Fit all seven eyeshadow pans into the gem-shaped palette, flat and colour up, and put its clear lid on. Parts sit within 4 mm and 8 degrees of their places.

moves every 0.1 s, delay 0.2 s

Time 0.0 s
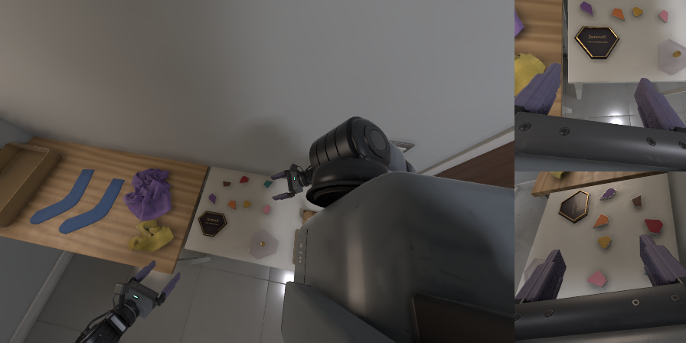C565 R517694314416554492497511599094e612612271 L418679232527571566593497464094e444599133

hold
B501501498
B505505493
B510510485
B515515477
B520519470
B525523464
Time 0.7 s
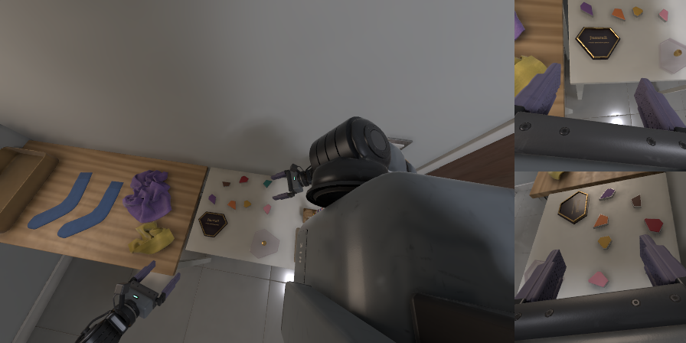C565 R518692317416554493499511599094e612611273 L418678236528570565593497463094e442597137

B530527458
B534531451
B537534446
B541537441
B545539436
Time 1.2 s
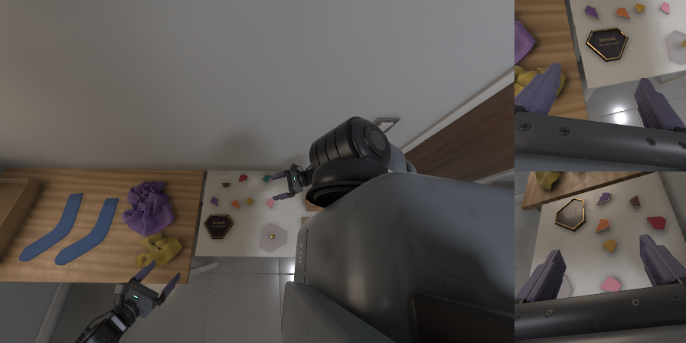C565 R515690309416554498504511599094e608609263 L411676234532570563590497458094e434595133

B547541433
B549543430
B551545427
B553545425
B554546424
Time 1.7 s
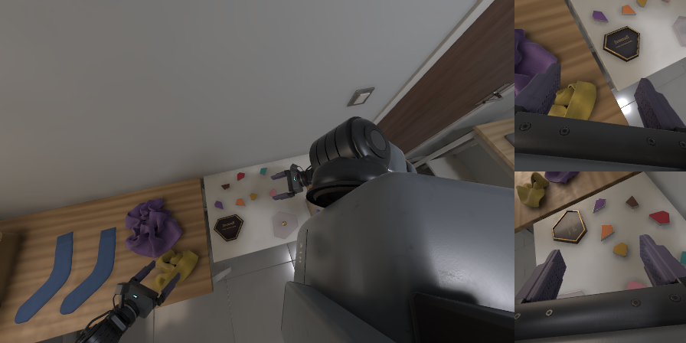C565 R515692314416554499506511599094e607610267 L409677241533571563590497456094e431597139

B554546424
B553546424
B552546425
B551544428
B549543430
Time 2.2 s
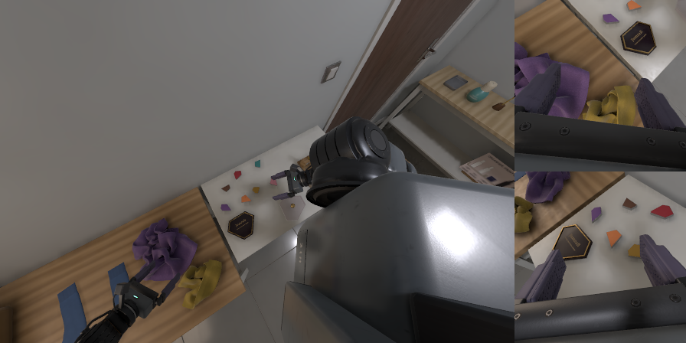C565 R520689310416554499506511599094e612607264 L414674238533570563590497456094e436594136

B546541433
B544539437
B541536442
B537533447
B532529453
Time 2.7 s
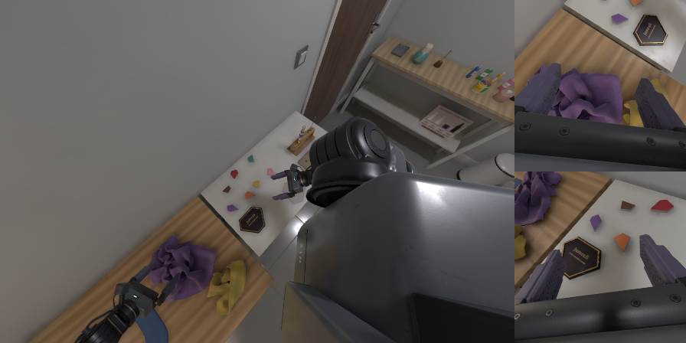C565 R517692315416554495502511599094e610610268 L415677237530571564592497460094e436597138

B528526458
B524522465
B519518472
B514514479
B509509486
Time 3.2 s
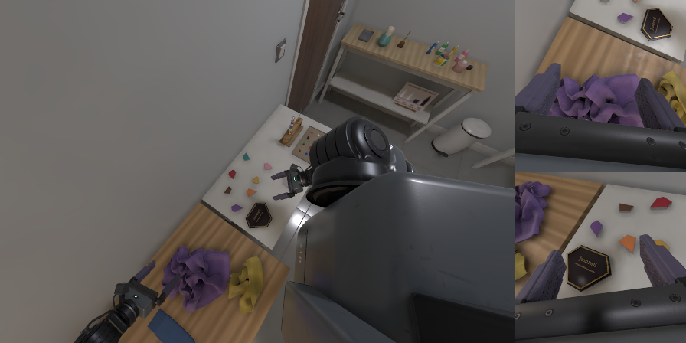C565 R518691317416554494500511599094e612610271 L417677238529571565592497462094e440597138

B504504493
hold
hold
hold
hold
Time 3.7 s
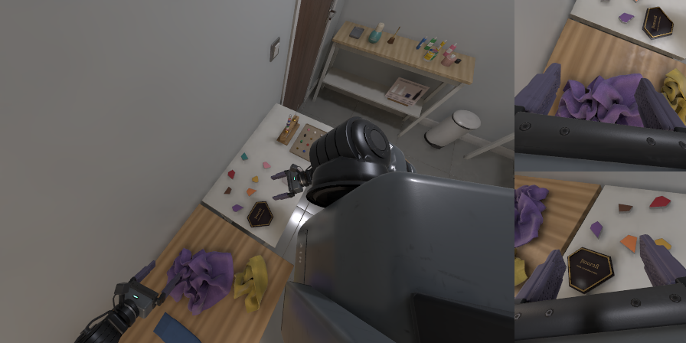C565 R519689320416554491497511599094e614608278 L421675238527571566593497465094e447594139

R499504510501499495462 L500500500
R497510523502497489500
R495516539502496484500
R494522550503495480500
R494526555504494478500e483518570
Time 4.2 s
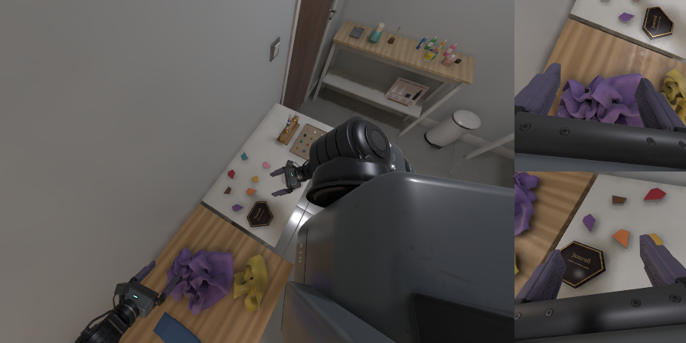C565 R518693330425566490495510599094e614611289 L421675238527571566593497465094e447594139

R494527556505494477500e475516571
R494530554505494477500e468512570
R495533553506494477500e461510567
R496537549506494477500e455509559
R497540543506494478500e450510549
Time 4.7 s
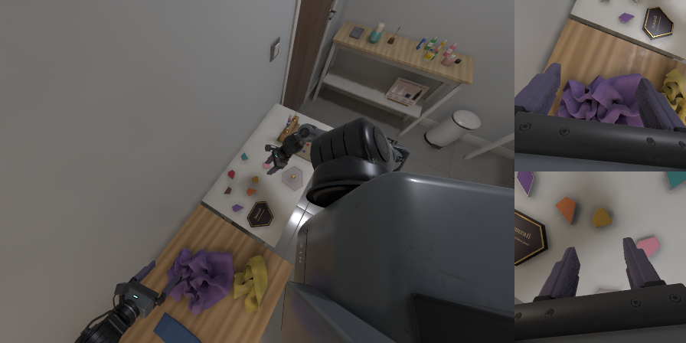C565 R514712363465593491485504599056e599619328 L421675238527571566593497465094e447594139

R499540532506495479500e452510535
R502538520506495481500e457511523
R503528510505496486500e469508514
R502517504504498491500e482503508
R502508501502499496500
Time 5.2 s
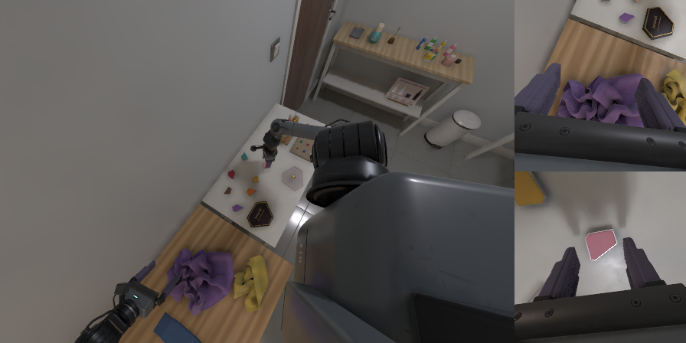C565 R514730375496600498477501597056e575624346 L421675238527571566593497465094e447594139

hold
hold
hold
R500505498
R500510497e496500503
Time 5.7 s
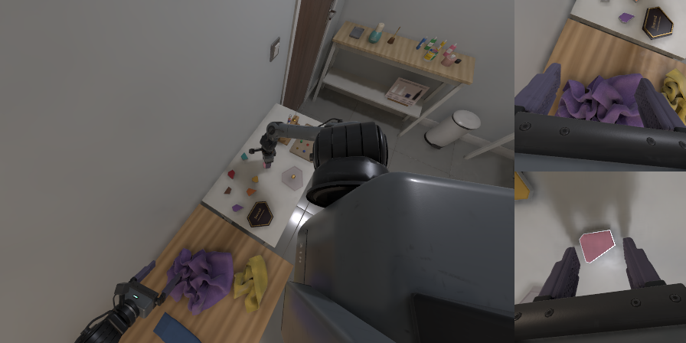C565 R515732376500600500476500597056e573624346 L421675238527571566593497464094e447594139

R500511497e495499505
R500508500e495498504
R500506500e496498504
R500504500e497498504
Re498499503
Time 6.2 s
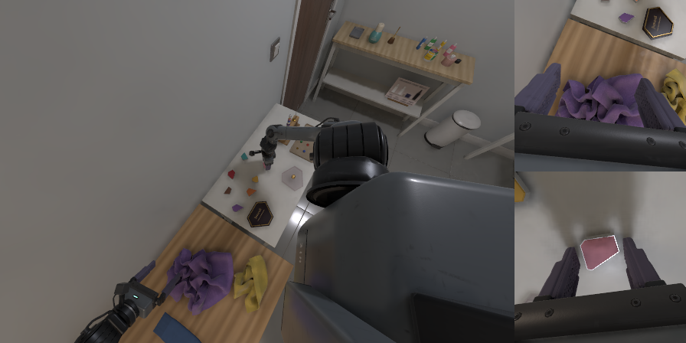C565 R515737375500600500476500597056e570624348 L421674238527571566593497464094e447594139

hold
hold
R500500500500500500483
hold
hold
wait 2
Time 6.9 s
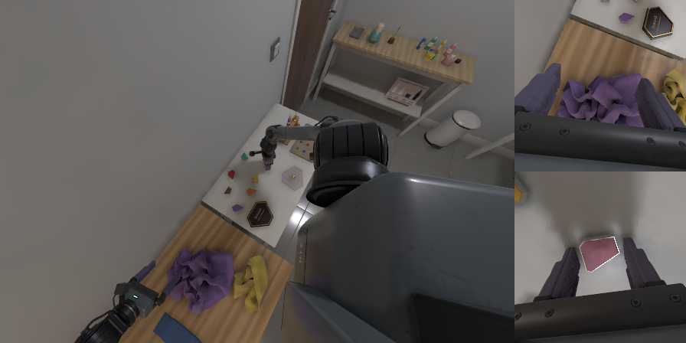C565 R515737375500600500477500597045e570623349 L421674238527571566593497464094e447594139

hold
R500500500500500500494
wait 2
R500494499
R499487497500502500500
R498482490500512500500
R496480481500522500500
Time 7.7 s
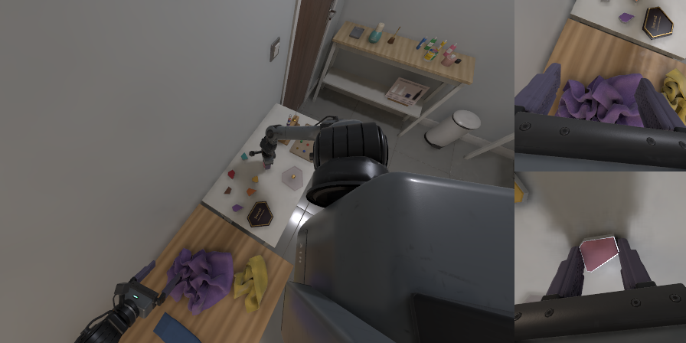C565 R515734374500600500478500597044e571622349 L421674238527571566593497464094e447594139

R494483472500530500500e514511480
R493486469500536500500e511517473
R493490467500538500500e507519470
R493493467500537500500e504520467
R492495467500537500500e501521465
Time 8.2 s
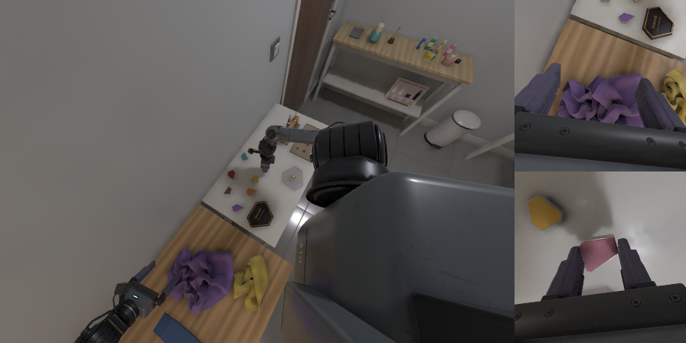C565 R512726362499600500528500596044e578628338 L421674238527571566593497464094e447594139

R492496466500538500500e499520463
R492496466500538500500e498520461
R492497466500537500500e496518458
R492498466500537500500e495516455
R492499466500537500500e495513454
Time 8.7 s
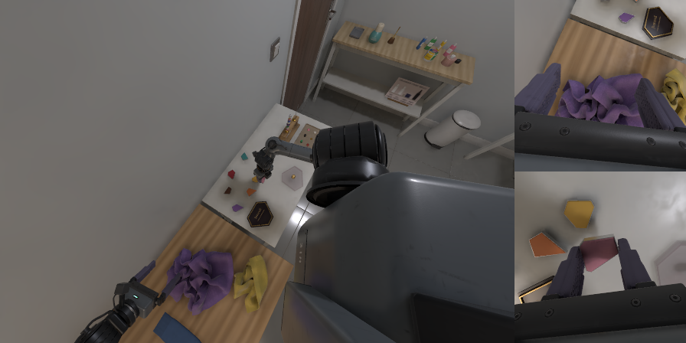C565 R507723341500600500588500547044e579639316 L421675238527571566593497464094e447594139

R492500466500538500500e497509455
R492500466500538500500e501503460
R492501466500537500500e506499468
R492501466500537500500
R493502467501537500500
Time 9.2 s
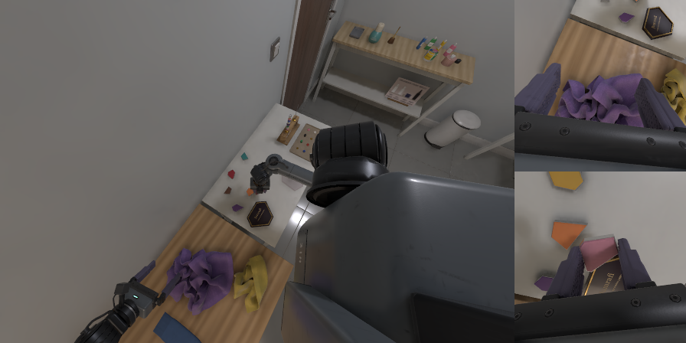C565 R503723322500600500597500477044e578642294 L421674238527571566593497464094e447594139

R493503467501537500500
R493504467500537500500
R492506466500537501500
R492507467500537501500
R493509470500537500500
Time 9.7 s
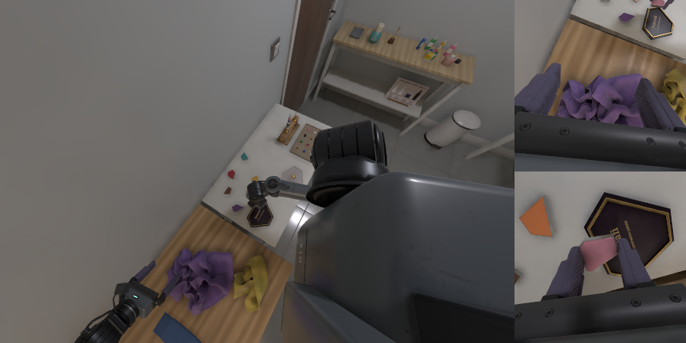C565 R499725303500600500558500418044e583640292 L421674238527571565593497464094e447594139

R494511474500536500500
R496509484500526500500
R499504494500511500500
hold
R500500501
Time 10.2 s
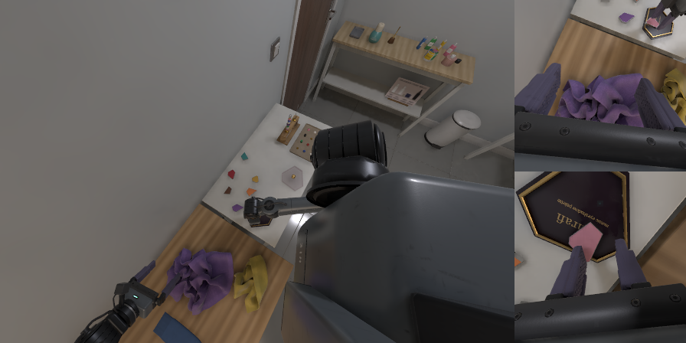C565 R497729292500600500509500400038e581641292 L421674238527571566593497464094e447594139

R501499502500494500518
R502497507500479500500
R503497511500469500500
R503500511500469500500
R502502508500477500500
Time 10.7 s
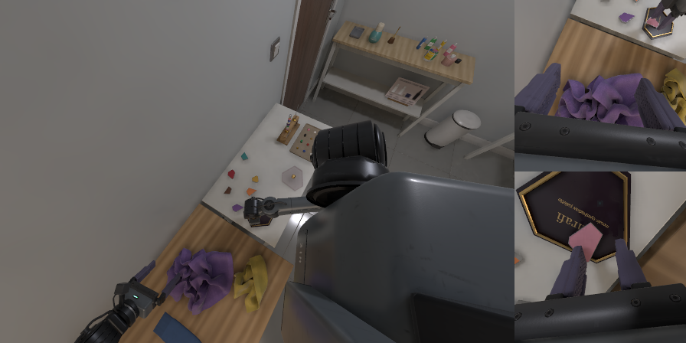C565 R497728294500600500529500404038e582641295 L421674238527571566593497465094e447594139

R501502504499489500500
hold
R500500499500500500500
hold
hold
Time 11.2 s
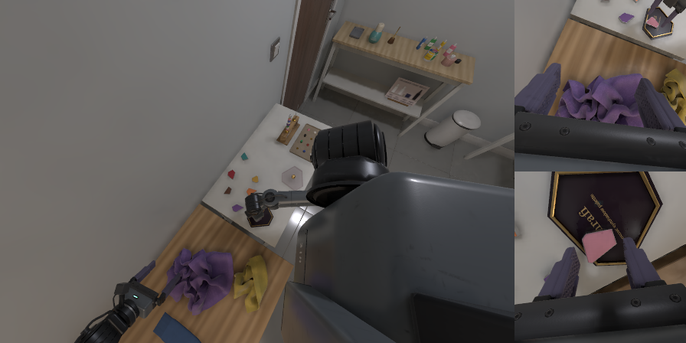C565 R498729297500600500555500416056e582641296 L421674238527571566593497465094e447594139

R500500500
hold
hold
R500506500503500507500
R500511500505500512500
R502512501503500509500
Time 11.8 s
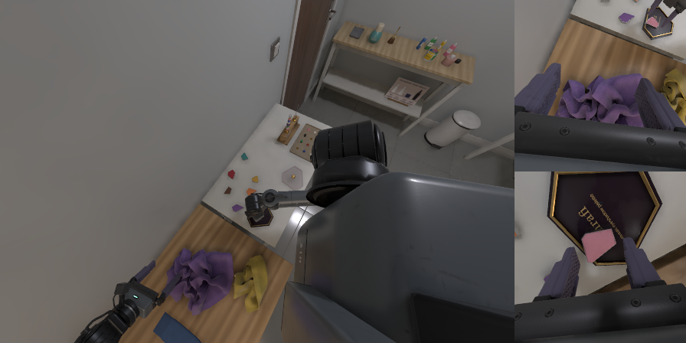C565 R497730296496600502554504416056e583640301 L421674238527571565593497464094e447594139

R500510500
R498507499
R499504500
hold
R500501500
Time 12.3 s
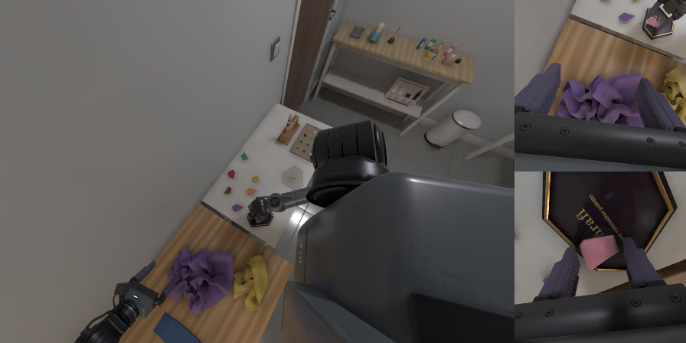C565 R498735297488599504554510416056e584638307 L421674238527571566593497464094e447594139

R500500500500500500483
R500500500
hold
hold
hold
hold
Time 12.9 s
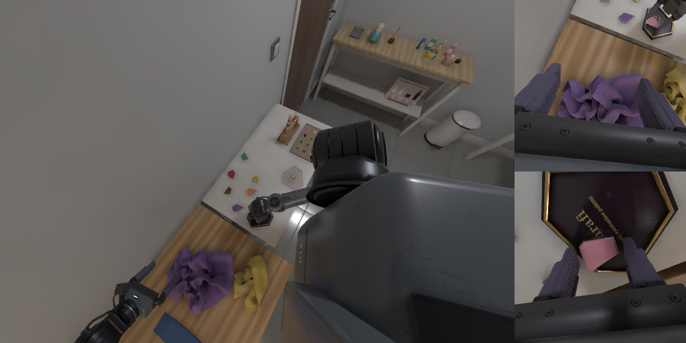C565 R498735297488599504554510416045e584638307 L421674238527571566593497464094e447594139

hold
R500500500500500500494
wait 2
R500497500
R500493500
R499489499500501500500
R499486496500505499500
R498491491499516497500
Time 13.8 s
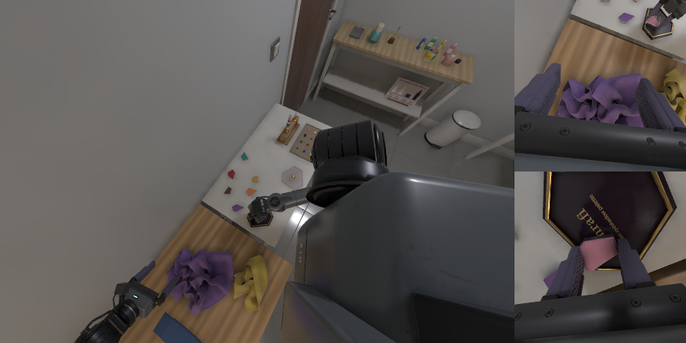C565 R498733297488599504554510416044e585638307 L421674238527571566593497464094e447594139

R497497486497527495500
R497503485496533495500
R497506489496533495500
R499505495497525496500
R500504498498516498500
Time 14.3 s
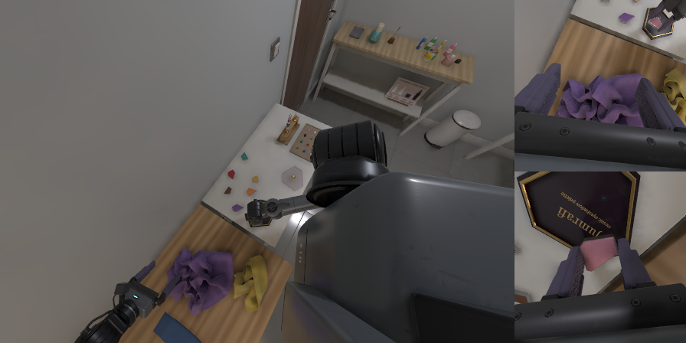C565 R496731291498600502508502400044e581641294 L421674238527571566593497465094e447594139

R500502500499508499500
R500501500
R500500500
hold
R500500500
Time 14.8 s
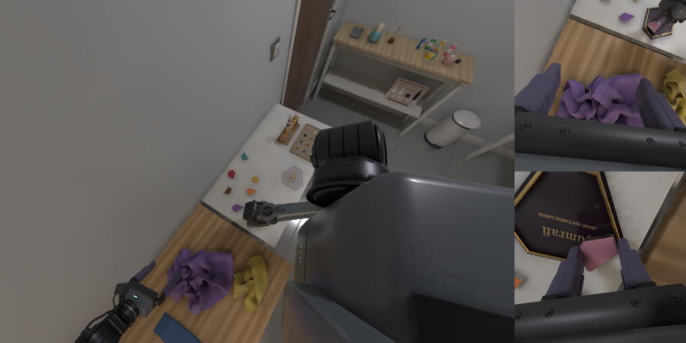C565 R496732290500600500492500400044e579642289 L421674238527571566593497464094e447594139

R500501500500500501500
R500503501
R500505500
R499505500
R499505500
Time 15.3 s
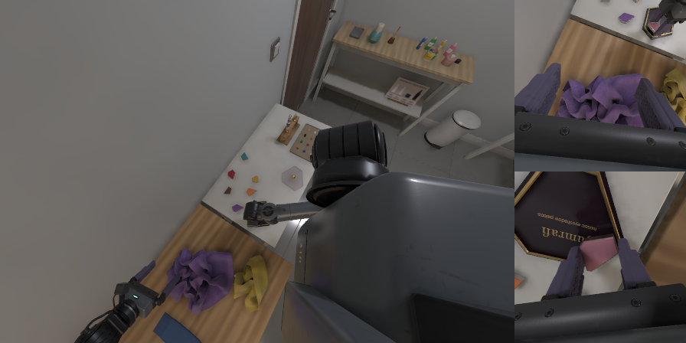C565 R496733290499600500492500400044e579642288 L421674238527571566593497464094e447594139

R499504499
R497503498
R496502498
hold
R500501500
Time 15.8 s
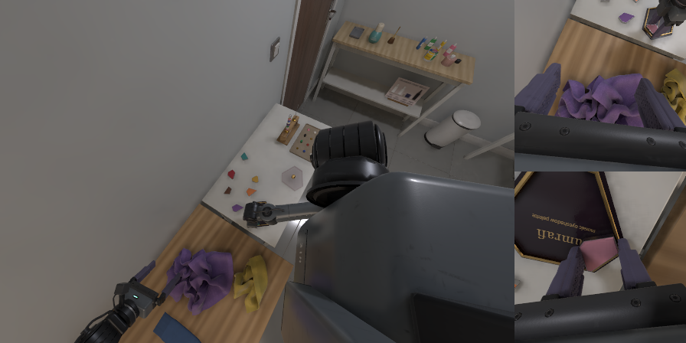C565 R495735290499600500493500400044e578643288 L421674238527571566593497465094e447594139

hold
hold
R500500500500500500510
R500500500500500500505
hold
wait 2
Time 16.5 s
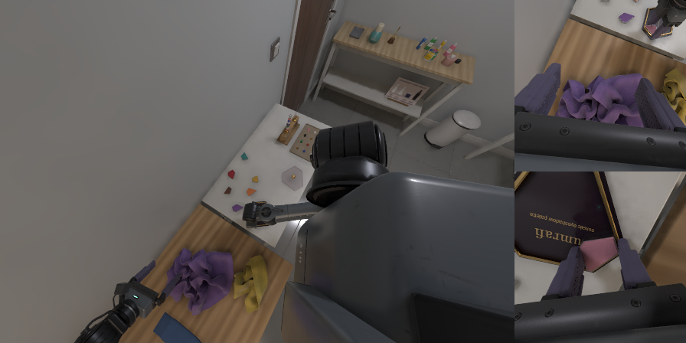C565 R495735290499600500493500400047e577643288 L421674238527571566593497464094e447594139

hold
hold
R501494501
R502485502500499500516
R497480514500496500500
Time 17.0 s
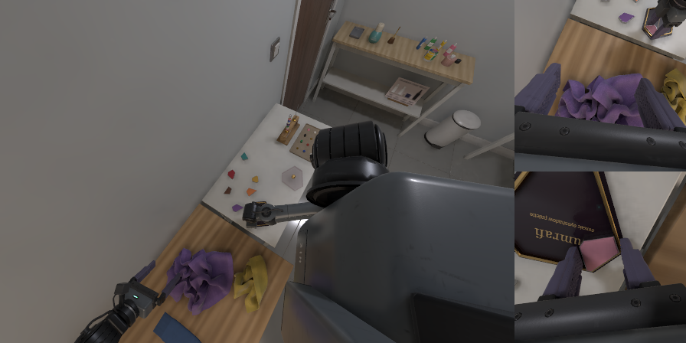C565 R495734290499600500493500400049e578643288 L421674238527571566593497464094e447594139

R489480533500492500500
R481483546500488500500
R478488550500487500500
R477493551500486500500
R476497552500486500500
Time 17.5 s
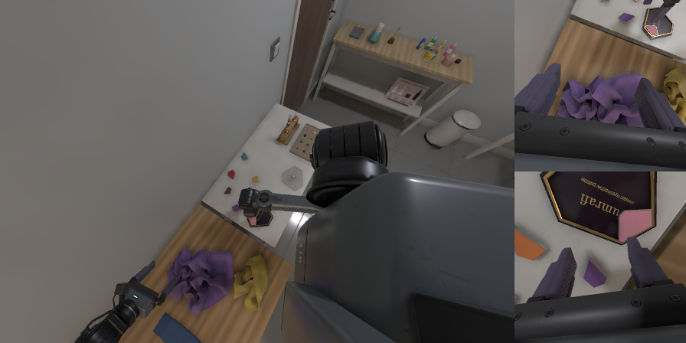C565 R488725308499600500509500400065e573645285 L421674238527571566593497465094e447594139

R475499554500486500500
R474500554500486500500
R472503555501486500500
R472506555501486500500
R474509551501487500500
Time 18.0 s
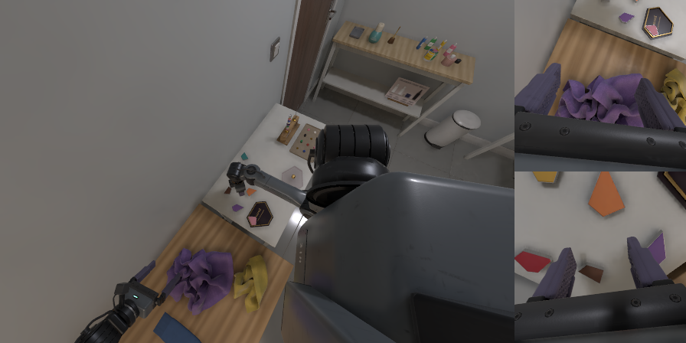C565 R474725337499600499536500407065e549650292 L421674238527571566593497465094e447594139

R476511543500488500500
R482512531500490500500
R488511518501493500500
R494509508
hold
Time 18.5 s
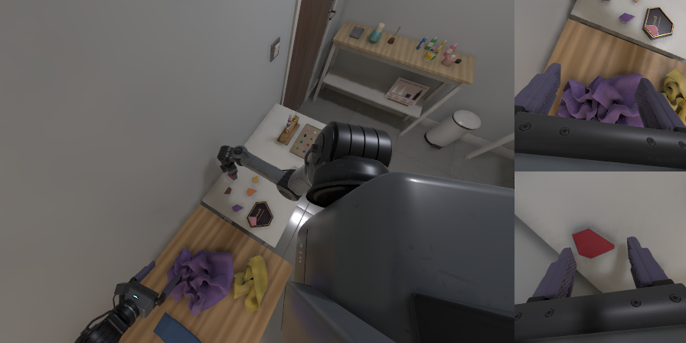C565 R462732358500600500555500417065e533648311 L421674238527571566593497465094e447594139

hold
R500500499500500500500
hold
R500503499
R501507498
R501510498
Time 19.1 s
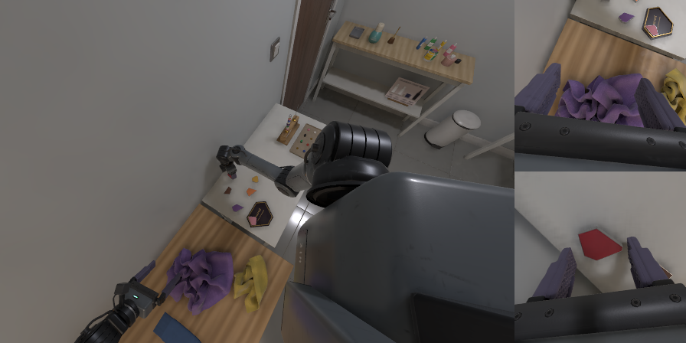C565 R462733358500600500555500417065e532648312 L421674238527571566593497464094e447594139

R501509499
R500506500
R499504500
R499503500
hold
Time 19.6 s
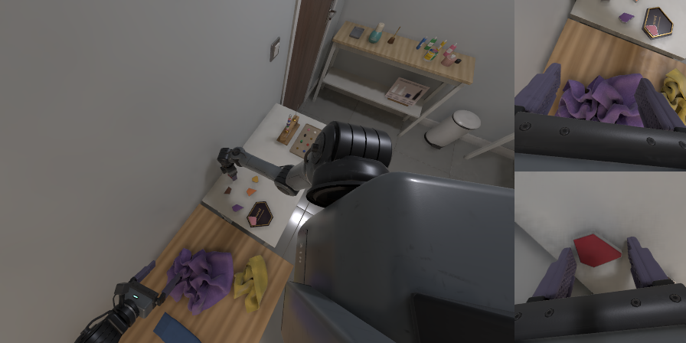C565 R462737358500600500555500417065e532648313 L421674238527571566593497464094e447594139

hold
R500500500500500500483
hold
hold
hold
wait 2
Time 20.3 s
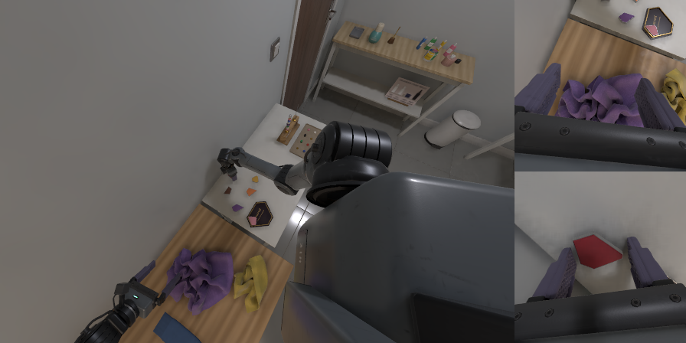C565 R462737358500600500555500417054e531647314 L421674238527571566593497464094e447594139

hold
R500500500500500500494
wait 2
R504490497
R510480491
R521476478500502500500
R531476465500504500500
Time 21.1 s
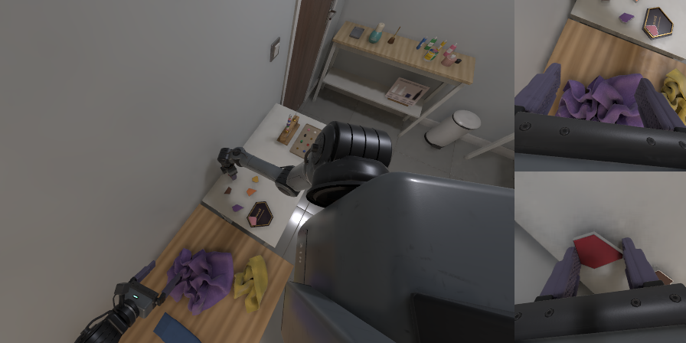C565 R465731355500600500555500416054e535649310 L421674238527570566593497464094e447594139

R538481456500505500500
R539487454499505500500
R539492453499505499500
R538495453500505499500
R537498455500505500500
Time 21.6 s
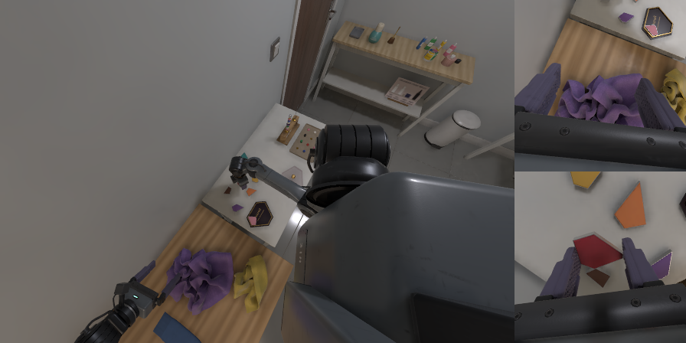C565 R485723331500600500547500412054e557649288 L421674238527571566593497464094e447594139

R536500456499505500500e547482481
R534502456499505500500e546480490
R532504456500506500500e546478502
R532507459500506500500e541478513
R530510460500505500500e533480518
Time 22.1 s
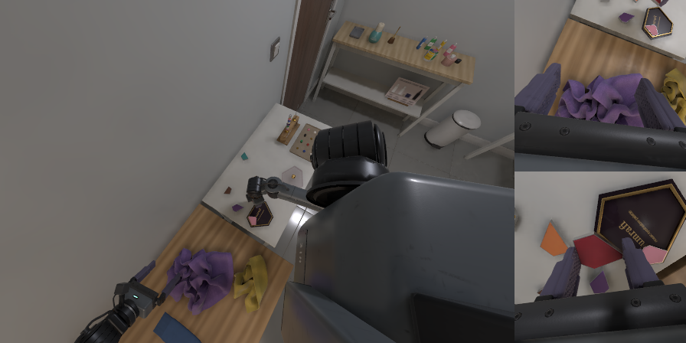C565 R503723309500600500538500408054e584639282 L421674238527571566593497464094e447594139

R524513467500504500500e522486517
R517516474499504500500e511493511
R508515486499503500500
R500511496500502500500
R497506500
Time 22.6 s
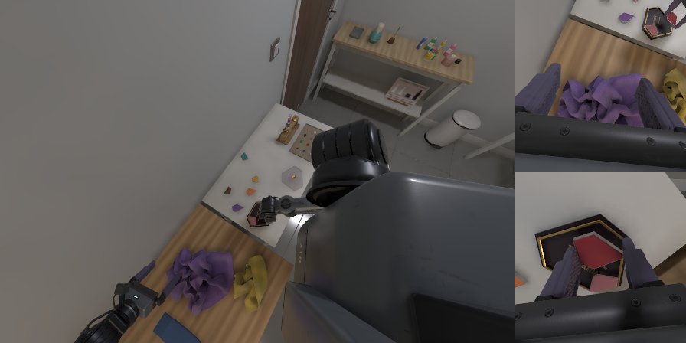C565 R515730293500600500530500405054e594633290 L421674238527571566593497464094e447594139

hold
hold
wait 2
R500501501
R500503501500501500500
R500504501
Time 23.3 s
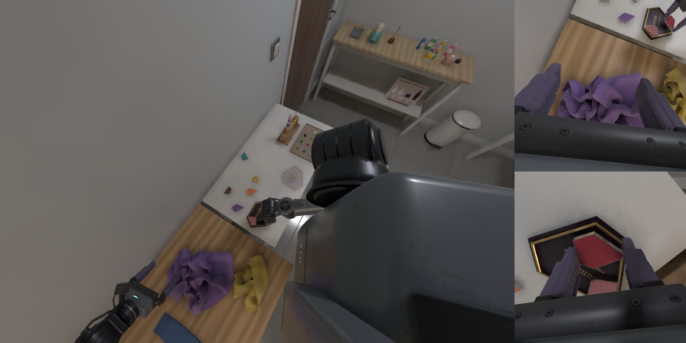C565 R514732293500600500529500404054e593633290 L421674238527571566593497465094e447594139

R500505500
R500505500
R501504499
R503503498
R503502499
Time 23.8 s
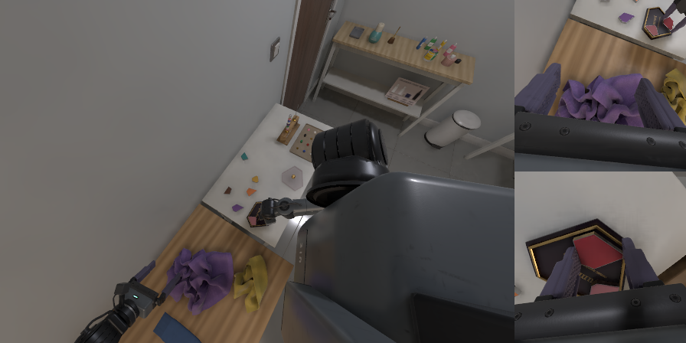C565 R514735293500600500529500404054e592634290 L421674238527571566593497465094e447594139

R502502500
hold
hold
R500500500500500500510
R500500500500500500504
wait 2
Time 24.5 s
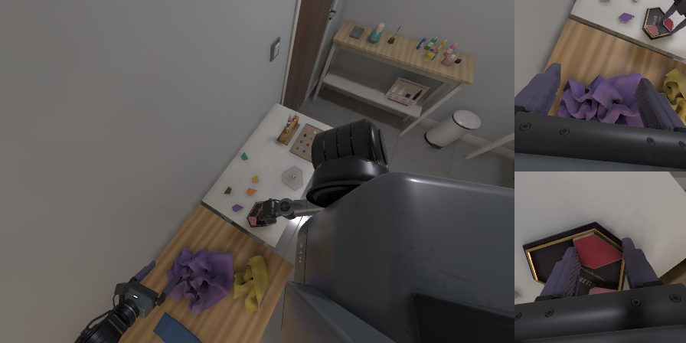C565 R515736293500600500529500404054e593634290 L421674238527571566593497464094e447594139

hold
R499493502
R497484505500499500495
R489480518500496500500
R479482534500492500500
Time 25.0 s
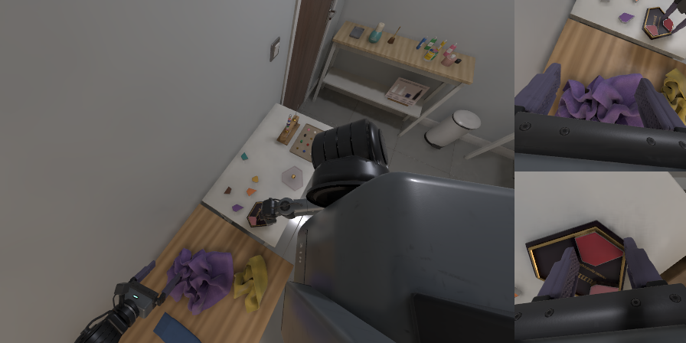C565 R514732294500600500529500404053e594633290 L421674238527571566593497464094e447594139

R472487545500490500500
R471492547500489500500
R472498546500488499500
R473503546500488499500
R475507542500489500500
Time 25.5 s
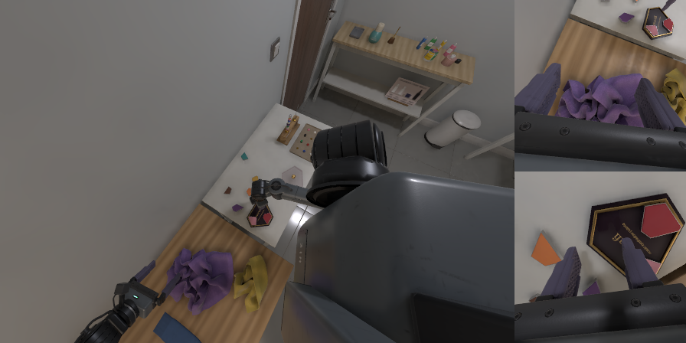C565 R500726317500600500547500412053e578642284 L421674238527571566593497465094e447594139

R480510534500490500500
R488511523500492500500
R494510512501495500500
R498507504
hold
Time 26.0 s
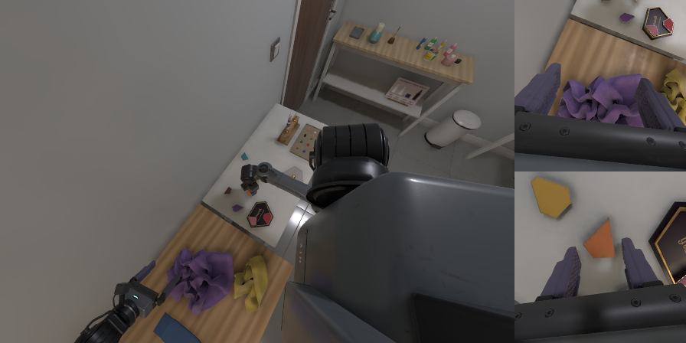C565 R491731333500600500561500421053e564648293 L421674238527571566593497465094e447594139

R500500500500500501500
hold
hold
R500503499
R500508499
